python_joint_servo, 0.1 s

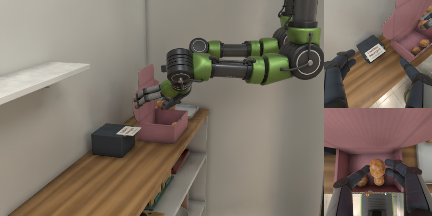R joints -19 -3 94 35 -58 84, 534 -35 112, 51 -1 -86, 5 -100 4, 31, tips 0 -24 145, 12 23 147, -12 23 146. L joints 24 -8 103 51 -103 9, 502 222 180, 72 -37 -59, -61 -74 -28, 101, tips 0 59 146, 12 -58 146, -12 -58 146. Torso joints 832. Base. Camera 124 1448 534, 26 -92 -28, -96 -27 -1
right.servo_j([-0.329, -0.048, 1.642, 0.605, -1.017, 1.474])
right.gripper.move(0.031)
right.move_thumb(0.000, -0.024, 0.145)
right.move_index(0.012, 0.023, 0.147)
right.move_middle(-0.012, 0.023, 0.146)
left.servo_j([0.422, -0.133, 1.797, 0.891, -1.795, 0.151])
left.gripper.move(0.101)
left.move_thumb(0.000, 0.059, 0.146)
left.move_index(0.012, -0.058, 0.146)
left.move_middle(-0.012, -0.058, 0.146)
torso.move(0.832)
base.move(0.000, 0.000, 0.000)

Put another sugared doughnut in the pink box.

right.servo_j([-0.367, -0.015, 1.602, 0.676, -1.052, 1.448])
right.gripper.move(0.029)
right.move_thumb(0.000, -0.024, 0.146)
right.move_index(0.012, 0.022, 0.147)
right.move_middle(-0.012, 0.023, 0.147)
left.servo_j([0.422, -0.134, 1.798, 0.891, -1.795, 0.151])
left.move_thumb(0.000, 0.060, 0.145)
